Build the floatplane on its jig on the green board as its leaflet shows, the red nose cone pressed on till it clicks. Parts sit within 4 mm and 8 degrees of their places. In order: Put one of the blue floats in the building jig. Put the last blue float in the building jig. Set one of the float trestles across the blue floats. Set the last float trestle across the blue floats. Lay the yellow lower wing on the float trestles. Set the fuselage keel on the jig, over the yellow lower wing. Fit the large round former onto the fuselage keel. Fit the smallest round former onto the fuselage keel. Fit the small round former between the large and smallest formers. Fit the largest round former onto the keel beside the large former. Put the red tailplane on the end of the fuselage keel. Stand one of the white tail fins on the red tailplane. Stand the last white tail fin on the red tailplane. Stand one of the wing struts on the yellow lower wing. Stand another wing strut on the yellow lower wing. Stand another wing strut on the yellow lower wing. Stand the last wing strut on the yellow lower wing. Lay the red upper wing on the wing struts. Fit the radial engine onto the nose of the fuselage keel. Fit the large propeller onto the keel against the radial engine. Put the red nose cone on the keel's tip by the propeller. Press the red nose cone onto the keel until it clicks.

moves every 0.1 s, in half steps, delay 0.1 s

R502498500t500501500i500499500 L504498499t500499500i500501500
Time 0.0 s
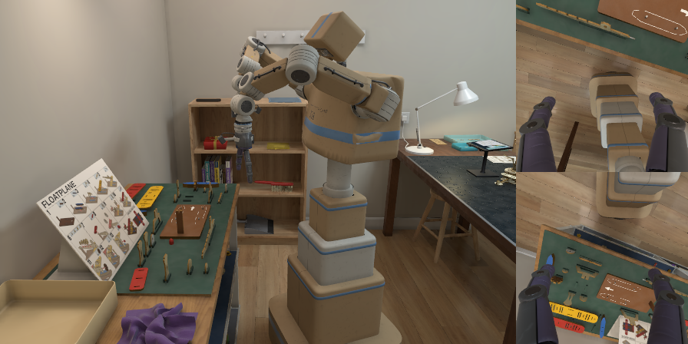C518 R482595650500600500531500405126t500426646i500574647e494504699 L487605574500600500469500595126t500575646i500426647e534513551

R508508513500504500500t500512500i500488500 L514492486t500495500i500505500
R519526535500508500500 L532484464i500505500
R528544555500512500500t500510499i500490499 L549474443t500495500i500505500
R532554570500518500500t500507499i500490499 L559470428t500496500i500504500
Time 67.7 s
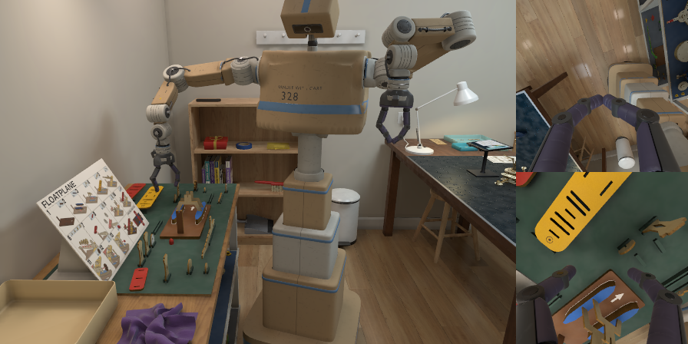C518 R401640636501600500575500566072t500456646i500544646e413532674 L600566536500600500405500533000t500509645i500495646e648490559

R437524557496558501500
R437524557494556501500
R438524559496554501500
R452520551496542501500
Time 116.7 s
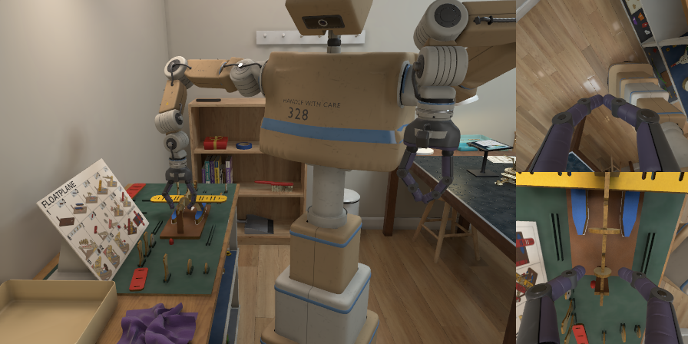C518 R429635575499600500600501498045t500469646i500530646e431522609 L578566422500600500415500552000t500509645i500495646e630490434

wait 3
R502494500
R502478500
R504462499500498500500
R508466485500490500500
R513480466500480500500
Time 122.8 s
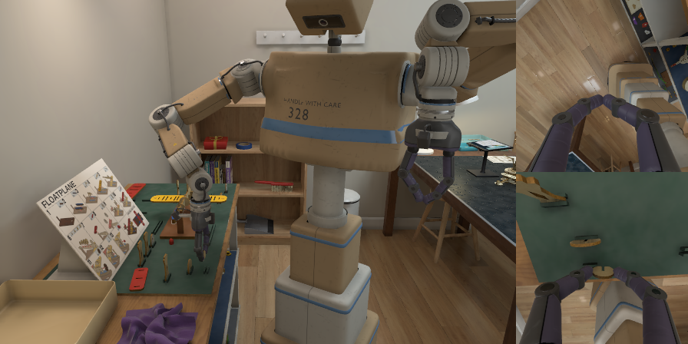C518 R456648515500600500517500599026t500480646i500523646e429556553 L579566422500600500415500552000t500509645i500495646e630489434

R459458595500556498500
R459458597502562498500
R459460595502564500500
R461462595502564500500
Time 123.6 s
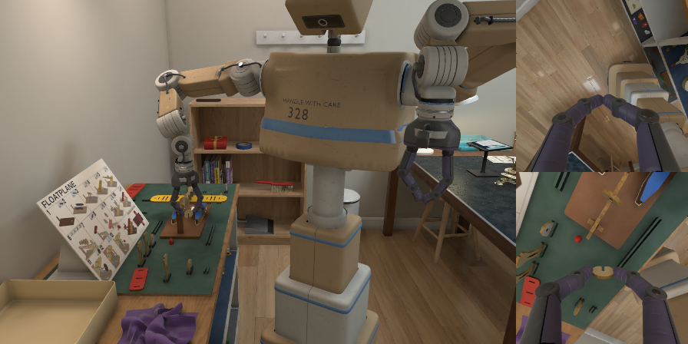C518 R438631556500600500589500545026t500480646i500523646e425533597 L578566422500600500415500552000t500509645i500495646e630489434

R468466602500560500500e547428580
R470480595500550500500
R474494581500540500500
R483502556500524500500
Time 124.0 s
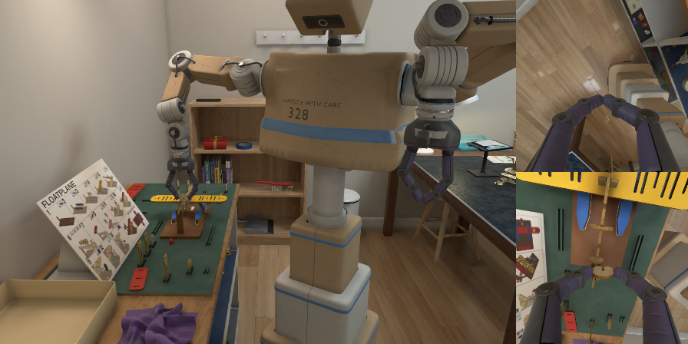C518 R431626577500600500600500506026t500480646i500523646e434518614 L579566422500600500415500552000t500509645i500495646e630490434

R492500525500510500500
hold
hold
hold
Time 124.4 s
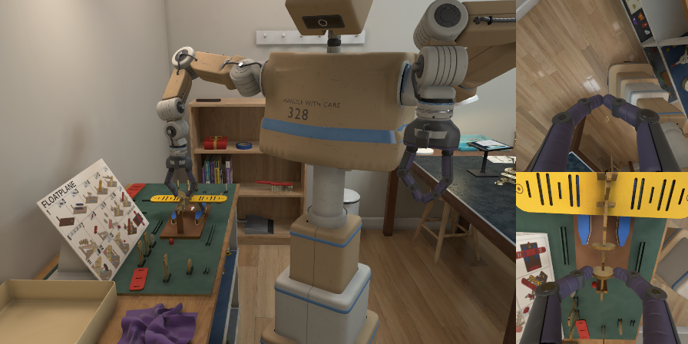C518 R429626581500600500600500498026t500480646i500523646e437514616 L578566422500600500415500552000t500509645i500495646e629490434

R504498503
R504500503
R504508503
R504518503
R502524502
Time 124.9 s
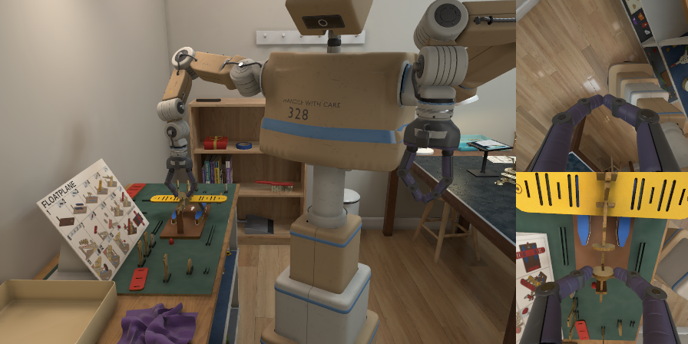C518 R429628582500600500600500498026t500480646i500523646e437515616 L578566422500600500415500552000t500509645i500495646e630490434

R502524500
R502514500
hold
hold
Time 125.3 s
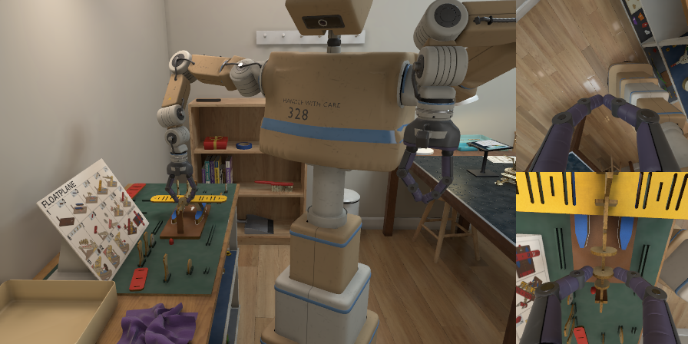C518 R429633582500600500600500498026t500480646i500523646e435517614 L578566422500600500415500552000t500509645i500495646e630490434

hold
hold
hold
R504496499
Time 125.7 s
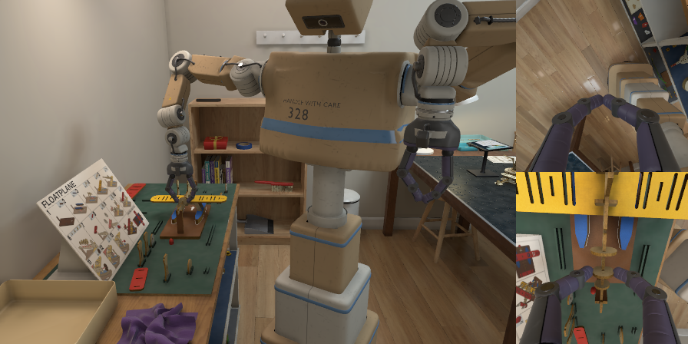C518 R429633582500600500600500498026t500480646i500523646e435517614 L578566422500600500415500552000t500509645i500495646e630490434

hold
hold
hold
R504502501498500502500
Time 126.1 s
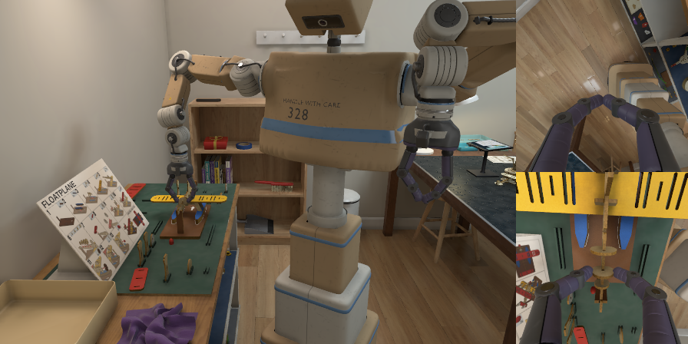C518 R429632582500600500600500498026t500480646i500522646e435517614 L578566422500600500415500552000t500509645i500495646e630490434

R504508501
R502512502498500502500
R502512502
R502506500
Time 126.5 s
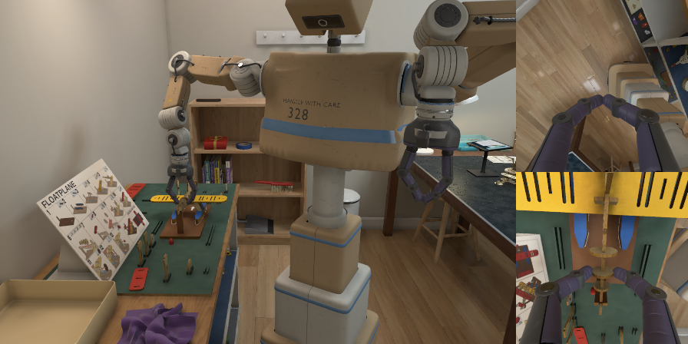C518 R429634582499600499600501498026t500480646i500522646e434518614 L578566422500600500415500552000t500509645i500495646e630490434

hold
hold
Rt500505499i500493498
Rt500501500i500499500
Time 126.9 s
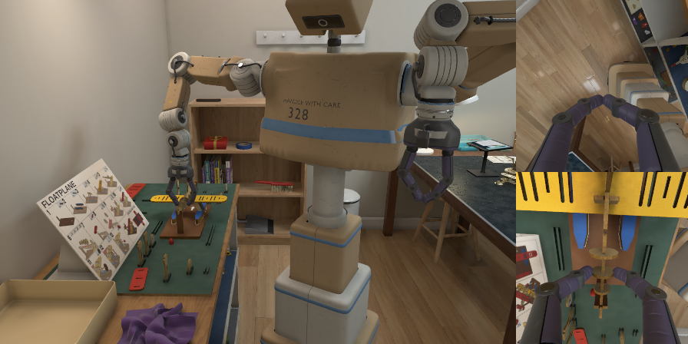C518 R429635582499600498600501498026t500480646i500522646e434519613 L578566422500600500415500552000t500509645i500495646e630490434

Rt500498500i500502500
Rt500496500i500504500
Rt500488500i500510500
Rt500483500i500515500
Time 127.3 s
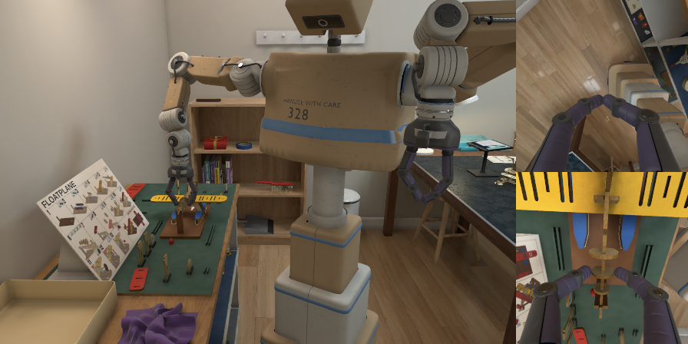C518 R429636582499600498600501498033t500476646i500526647e434519613 L578566422500600500415500552000t500509645i500495646e629490434

Rt500488500i500511500
R504498501i500506500
Ri500501500
hold
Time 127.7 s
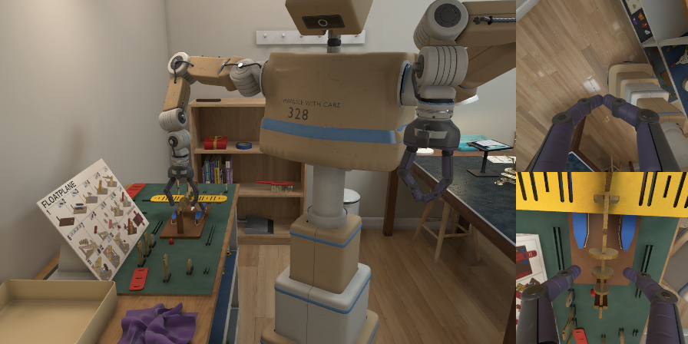C518 R430636582499600498600501498059t500462646i500537647e434519613 L578566422500600500415500552000t500509645i500495646e629490434

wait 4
R502492500
R502482502
R502472502
R504466503
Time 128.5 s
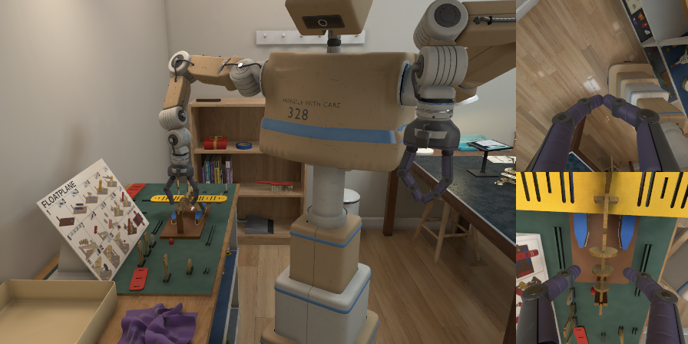C518 R430634582499600498600501498059t500462646i500537647e435518614 L578566422500600500415500552000t500509645i500495646e630490434

R505472491500496500500
R506486473500488500500
R510500447500474500500
R516508421502460500500
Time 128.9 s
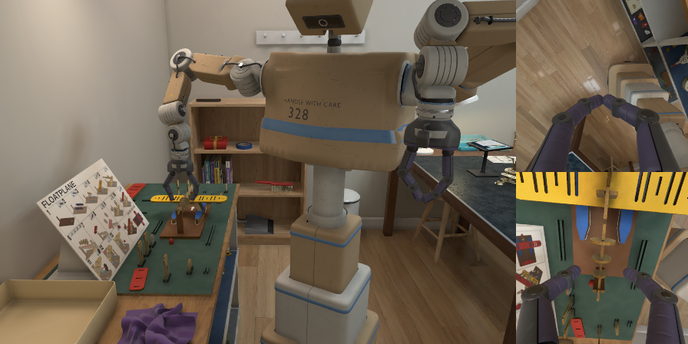C518 R430629578499600498600501505059t500462646i500537647e435516615 L578566422500600500415500552000t500509645i500495646e629490434

R520512408502450500500
R521516398502442502500
R521516402502440502500
R523516402502436500500
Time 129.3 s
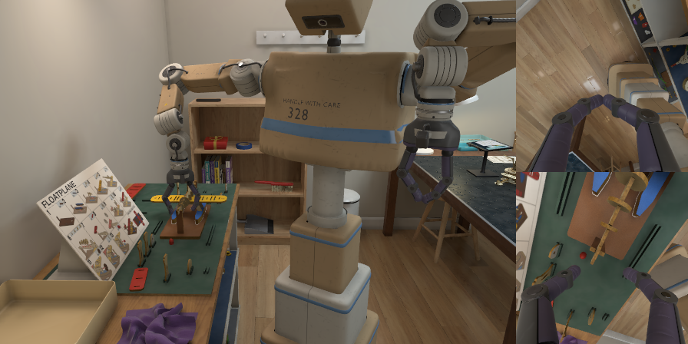C518 R434633557499600499591501542059t500462646i500537647e427528603 L578566422500600500415500552000t500509645i500495646e629490434

R523516404500436500500
R524518407500438500500e484548403
R524518407502436502500e489542397
R524518409502438502500e497538400
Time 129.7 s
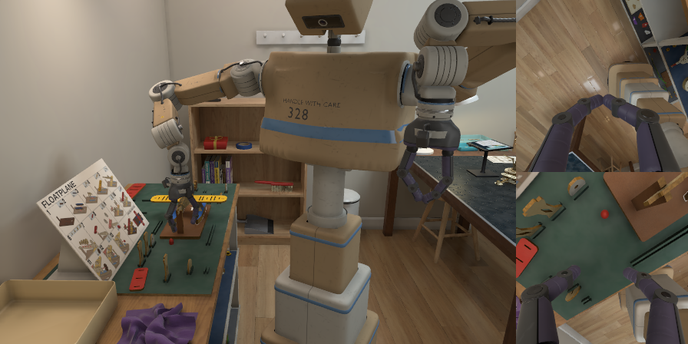C518 R439637536500600499561501580059t500462646i500537647e423540583 L578566422500600500415500552000t500509645i500495646e630489434

R529522405500438500500
R531522404500438500500
R527518415500446500500
R523516429500458500500
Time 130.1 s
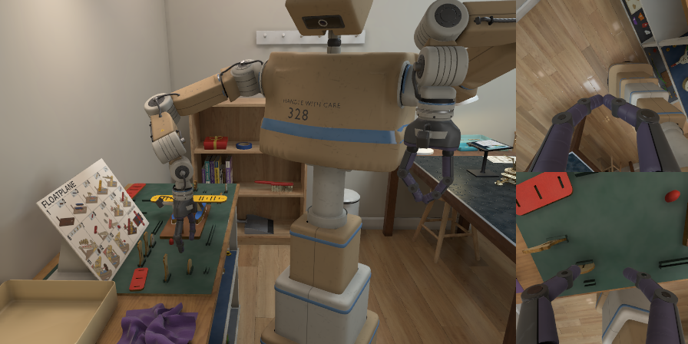C518 R445643516500600500518500598059t500462646i500537647e424548561 L578566422500600500415500552000t500509645i500495646e630490434

R515510454498474502500
R507504483
hold
R502498502
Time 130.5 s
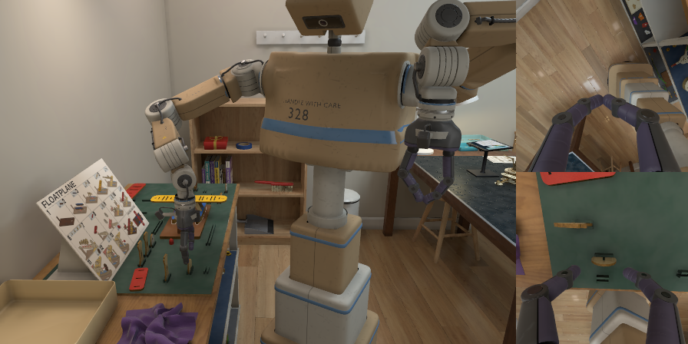C518 R448645507500600500502500600059t500462646i500537647e427551551 L579566422500600500415500552000t500509645i500495646e630490434

hold
R502508502
R499526506
R499540508
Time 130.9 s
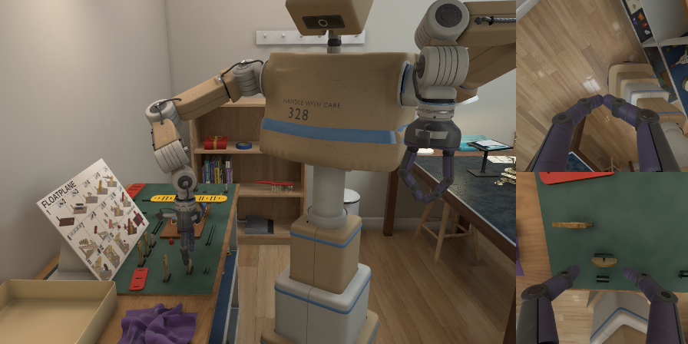C518 R448647507500600500502500600059t500462646i500537647e428552551 L579566422500600500415500552000t500509645i500495646e630490434

R499544504500500500500
R502534502
R502516502
hold
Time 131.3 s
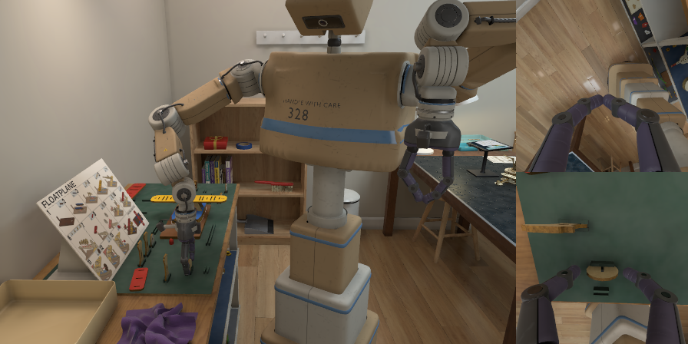C518 R447655508500600500502500600059t500462646i500537647e430556550 L579566422500600500415500552000t500509645i500495646e630490434

hold
hold
Rt500505500i500495500
hold
Rt500505500i500495500
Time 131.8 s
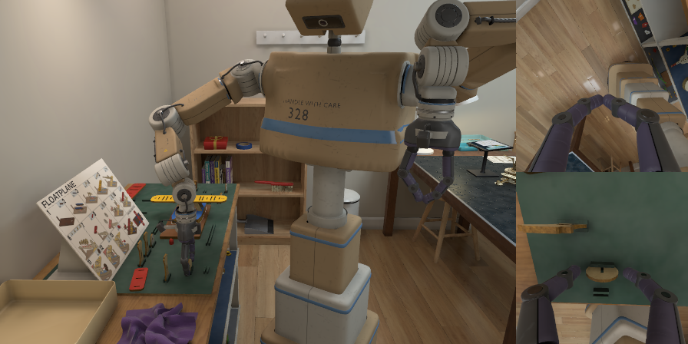C518 R447655508500600500502500600057t500463647i500537647e430556550 L579566422500600500415500552000t500509645i500495646e630490434

Rt500506500i500495500
Rt500506500i500495500
Rt500506500i500495500
Rt500502499i500498499
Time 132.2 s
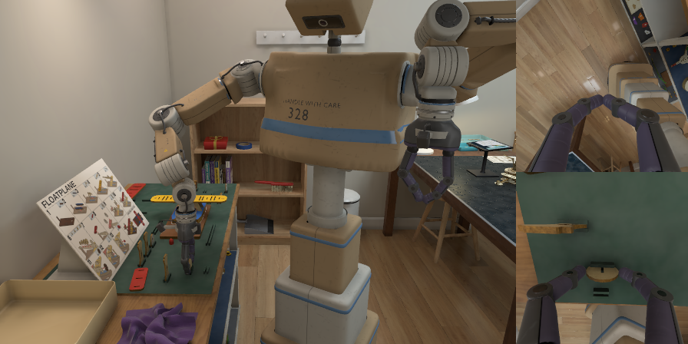C518 R447655508500600500502500600044t500470647i500531647e430556550 L579566422500600500415500552000t500509645i500495646e630490434

Rt500505498i500493498
Rt500509497i500487496
Rt500511497i500484496
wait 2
R502488502
R502472502
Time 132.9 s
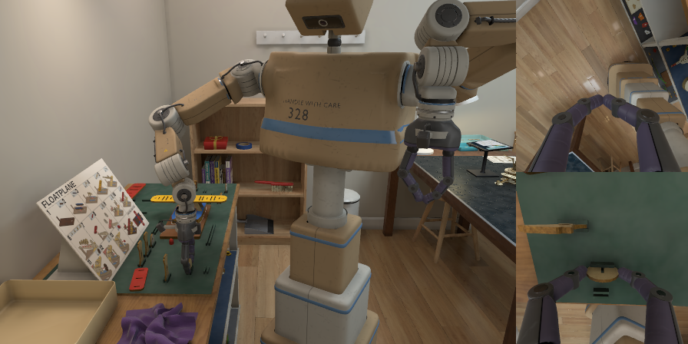C518 R447655508500600500502500600040t500472646i500529646e430556550 L579566422500600500415500552000t500509645i500495646e630490434

R500464510500504500500
R498468528500512500500
R494468552500522500500
R491462575500534498500
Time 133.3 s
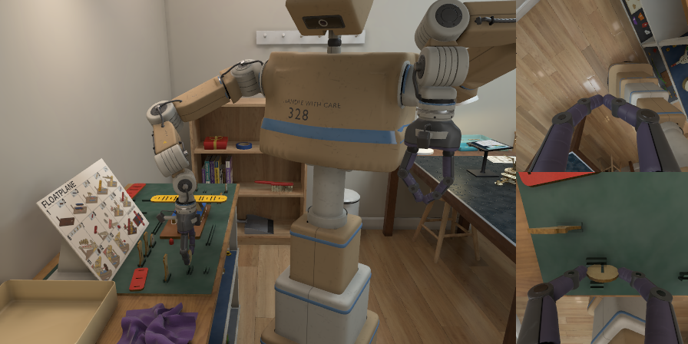C518 R447649511500600500506500600040t500472646i500529646e428553554 L579566422500600500415500552000t500509645i500495646e630490434

R488458593500544498500
R487458601502550500500
R487462599502552500500
R487464601500554498500
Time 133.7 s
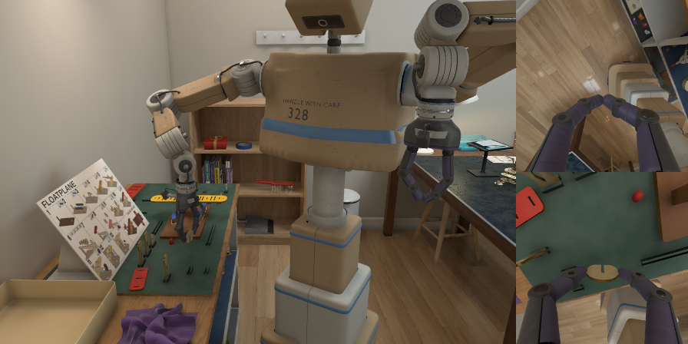C518 R444640532499600500541501591040t500472646i500529646e423547572 L579566422500600500415500552000t500509645i500495646e630490434

R485464599500556498500
R485462601500558500500
R485462601500558500500
R485462599500558498500
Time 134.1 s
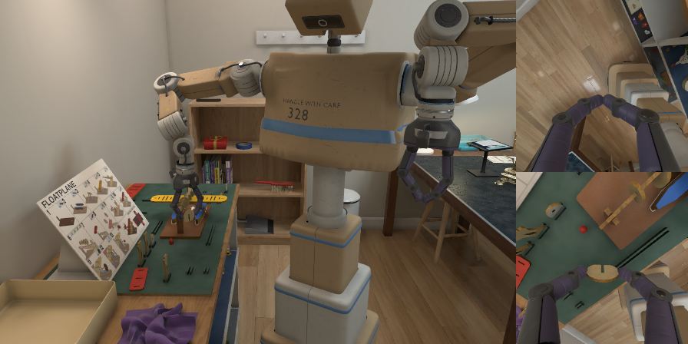C518 R440632553499600499575501566040t500472646i500529646e424535594 L578566422500600500415500552000t500509645i500495646e630490434

R483460601500558498500
R483460601500556500500e553426577
R480468602500552500500e559432568
R478478604500548500500e558442555
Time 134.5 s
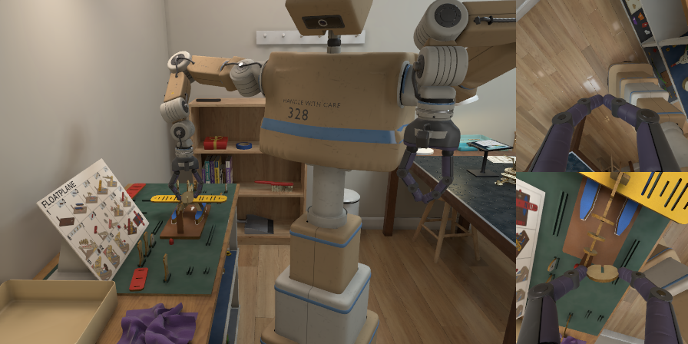C518 R435624575499600500596501528040t500472646i500529646e434518613 L578566422500600500415500552000t500509645i500495646e630490434

R477490598500542500500e550458542
R481504582500534500500
R487508557500522500500
R496502526
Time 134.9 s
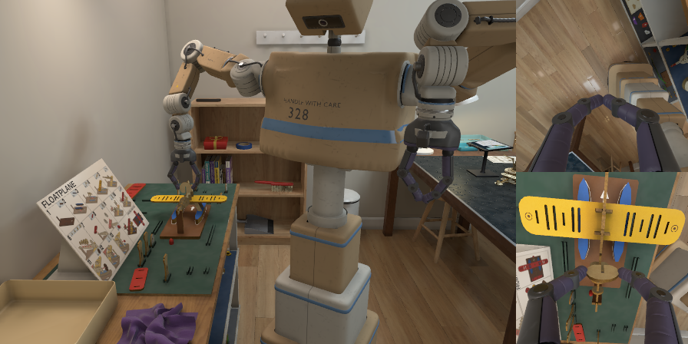C518 R431624594500600500600500500040t500472646i500529646e444509622 L578566422500600500415500552000t500509645i500495646e629490434

hold
hold
hold
R502498500
R502504500
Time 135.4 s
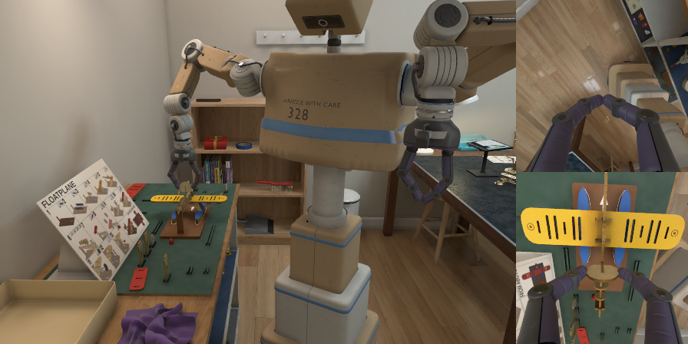C518 R430624596500600500600500498040t500472646i500529646e445508623 L578566422500600500415500552000t500509645i500495646e629490434

R502514500500502500500
R500522502
R502526502
R502524500
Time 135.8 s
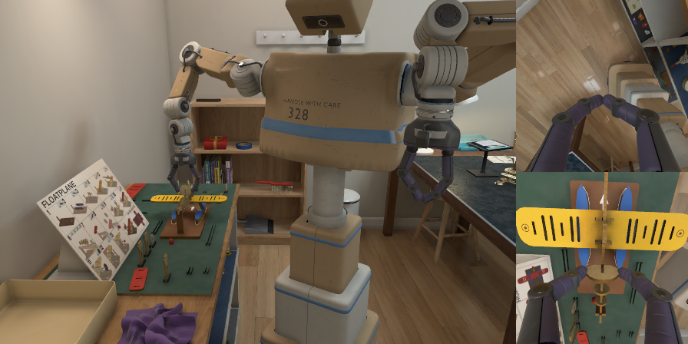C518 R430628596500600500600500497040t500472646i500529646e443510622 L578566422500600500415500552000t500509645i500495646e629490434

R502522500
R504518501
hold
hold
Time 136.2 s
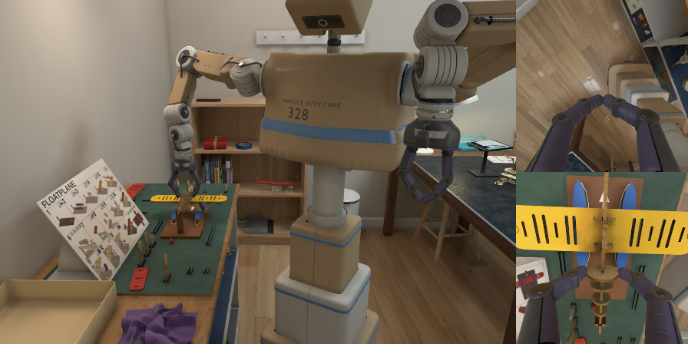C518 R430633596500600500600500497040t500472646i500529646e440513620 L578566422500600500415500552000t500509645i500495646e629490434

R502496500
hold
hold
R502502500
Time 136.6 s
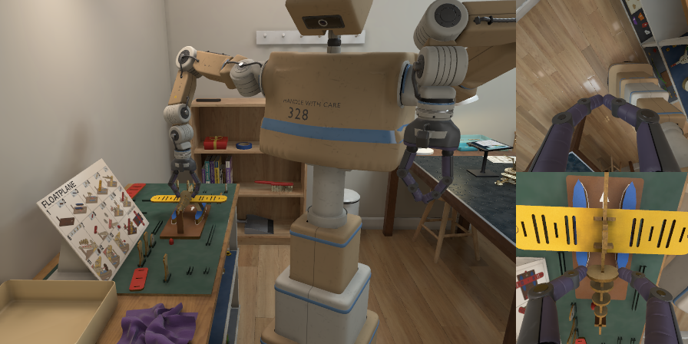C518 R430633596500600500600500497040t500472646i500529646e440514620 L578566422500600500415500552000t500509645i500495646e629490434

R502508500498498498500
R502512500
R502512500
R504508501
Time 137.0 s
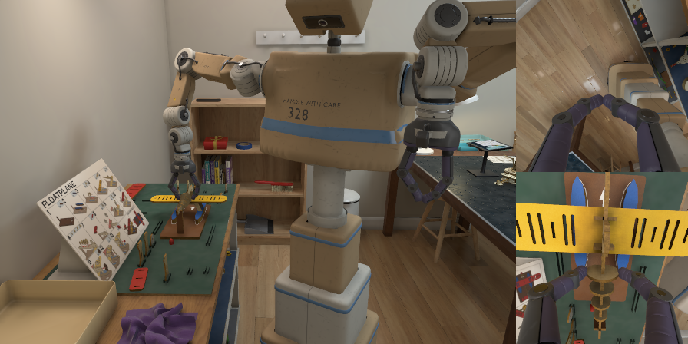C518 R430636596501600499600499498040t500472646i500529646e439515619 L578566422500600500415500552000t500509645i500495646e629490434

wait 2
Rt500508498i500489498
Rt500503499i500496499
Rt500499500i500501500
Rt500497500i500503500
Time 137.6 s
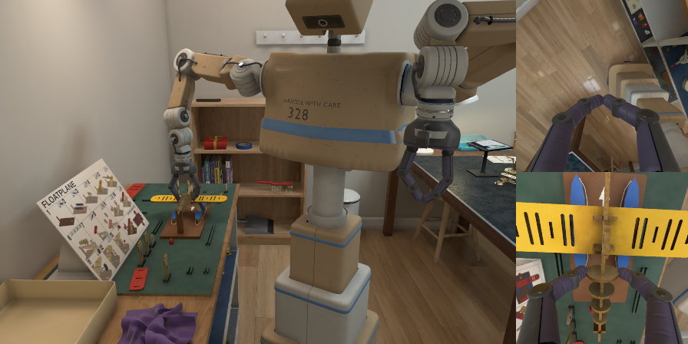C518 R430636595501600499600499498041t500472646i500529646e438516618 L578566422500600500415500552000t500509645i500495646e629490434

Rt500495500i500505500
Rt500493500i500506500
Rt500495500i500504500
Rt500498500
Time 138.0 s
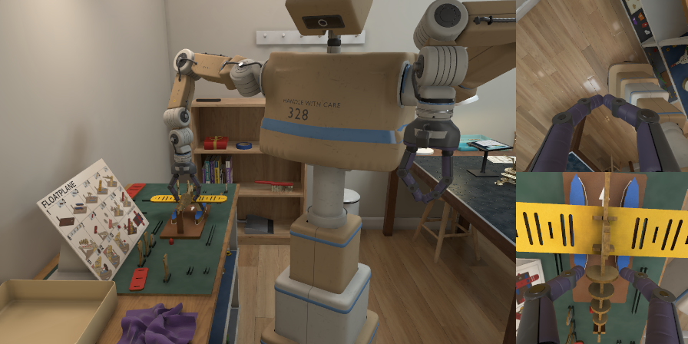C518 R430637596501600499600499498051t500466646i500534646e438516618 L578566422500600500415500552000t500509645i500495646e629490434

R502494500
R502488500
R502480500
R502472500
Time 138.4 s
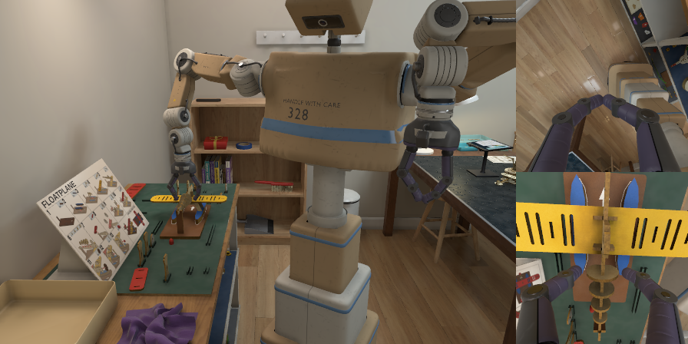C518 R430636595501600499600499498055t500464646i500536646e439515618 L578566422500600500415500552000t500509645i500495646e629490434

R502468498
R500476484
R495484463
R490486432
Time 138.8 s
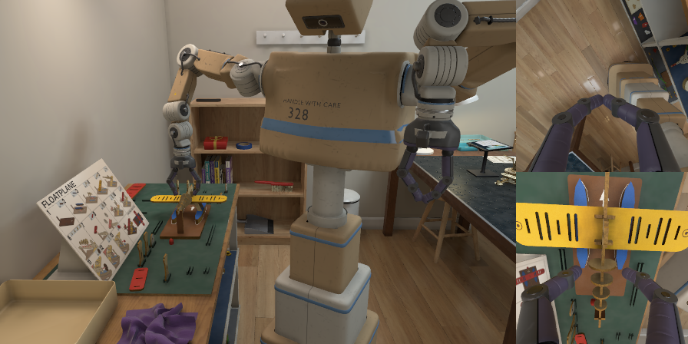C518 R430630594501600499600499498055t500464646i500536646e441512620 L578566422500600500415500552000t500509645i500495646e629490434

R486486407
R481490396
R479496398
R475500397500496500500
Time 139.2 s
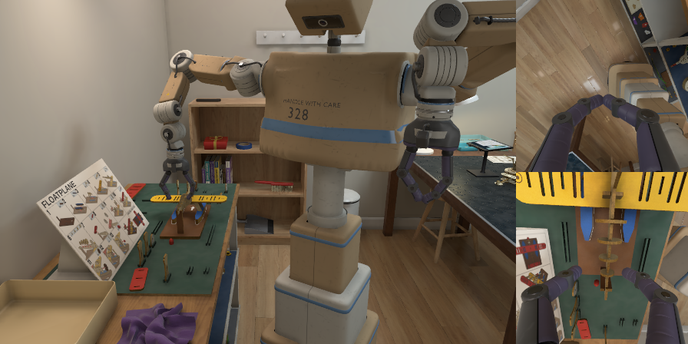C518 R426628576501600499600499498055t500464646i500536646e434518613 L578566422500600500415500552000t500509645i500495646e629490434

R473504399500494502500
R471512400502492502500
R468518402502492500500
R466526402500490500500e472544403
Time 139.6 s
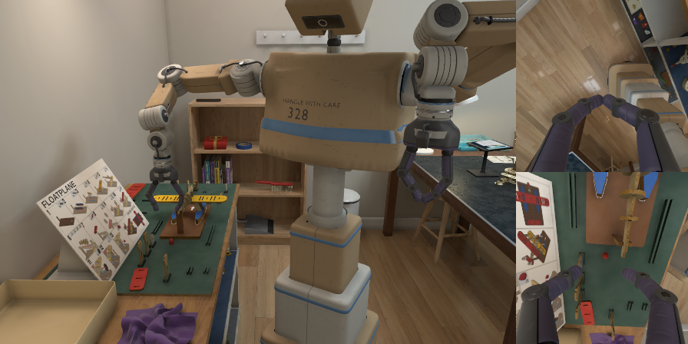C518 R420630554501600499600499502055t500464646i500536646e426530598 L578566422500600500415500552000t500509645i500495646e630490434

R466530406500490502500e480538402
R467534408499492504500
R473540409500492502500
R482542408500492502500
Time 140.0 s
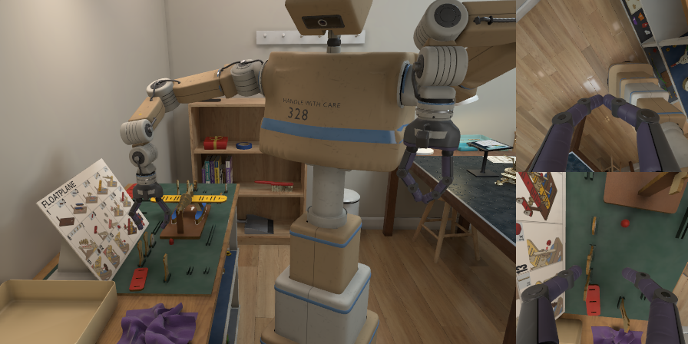C518 R413637532501600500600499508055t500464646i500536646e421539577 L578566422500600500415500552000t500509645i500495646e630490434

R492542406499492504500
R500542405
R506542408
R510538419
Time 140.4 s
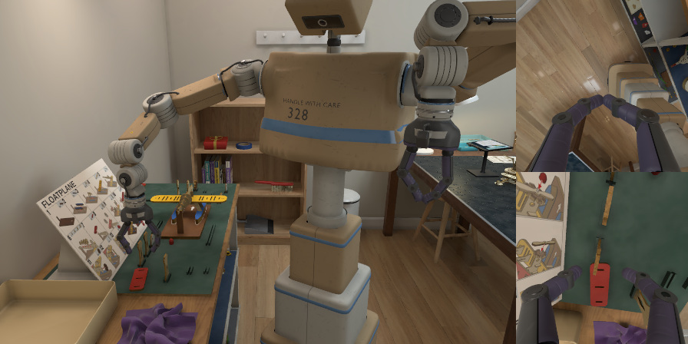C518 R410647512501600500599499514055t500464646i500536646e425548554 L578566422500600500415500552000t500509645i500495646e630489434

R510532435500498502500
R507516465
R503504490
hold
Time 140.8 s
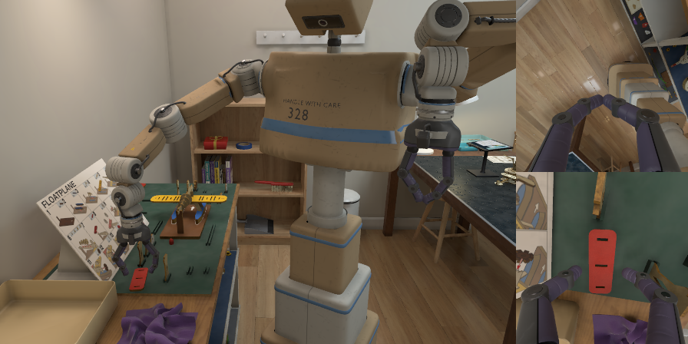C518 R412654497501600500599499514055t500464646i500536646e435553536 L579566421500600500415500552000t500509645i500495646e630489434

hold
hold
hold
hold
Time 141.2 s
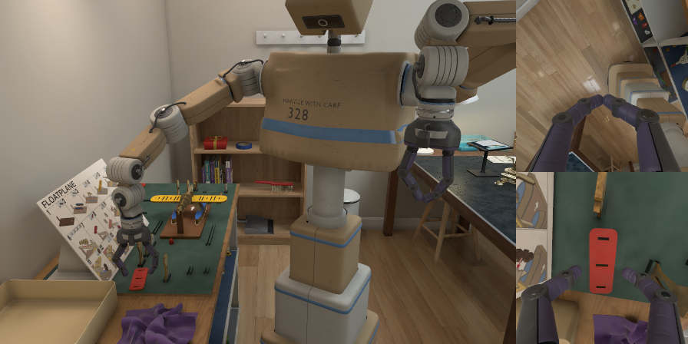C518 R412654497500600500599500514055t500464646i500536646e435553536 L579566422500600500415500552000t500509645i500495646e630489434

R503496505
hold
hold
R501496504
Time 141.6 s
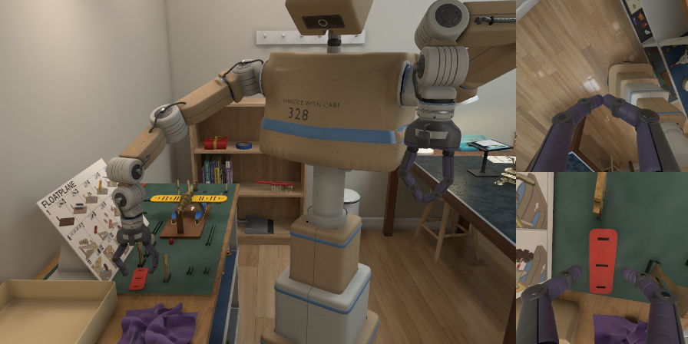C518 R412654497500600500599500514055t500464646i500536646e434553536 L579566422500600500415500552000t500509645i500495646e630490434

hold
R503502505t500502500i500498500
R506516503t500505499i500492499
R506518503t500501500i500498500
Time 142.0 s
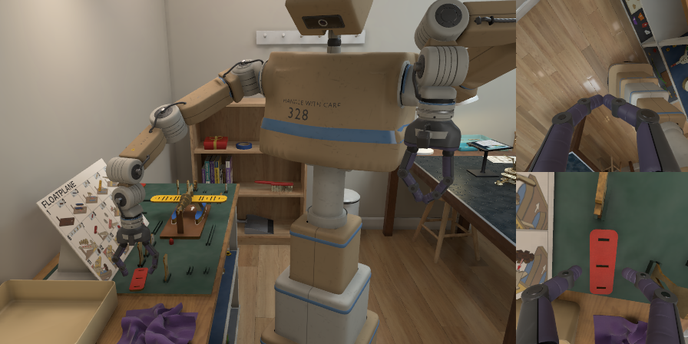C518 R412654498500600500599500514055t500464646i500536646e435554536 L579566422500600500415500552000t500509645i500495646e630490434

Rt500505499i500493499
R501498504t500501500i500498500
R501496504500502500500t500505499i500493499
Rt500499501i500503501
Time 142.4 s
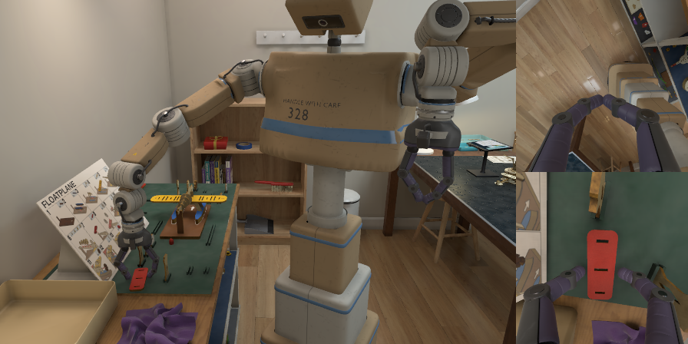C518 R412657498500600500599500514044t500469645i500529645e437555535 L579566422500600500415500552000t500509645i500495646e630490434

R504496503t500498501
hold
hold
Rt500505500i500496500
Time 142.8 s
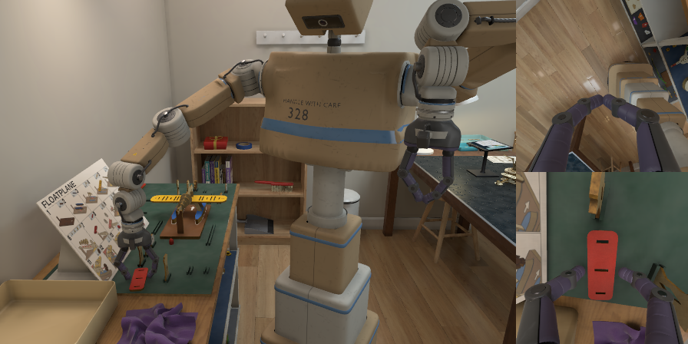C518 R412657498500600500599500513047t500468646i500531646e437555534 L579566422500600500415500552000t500509645i500495646e630490434

Rt500505500
Rt500505500i500495500
Rt500505500i500495500
Rt500505500i500496500
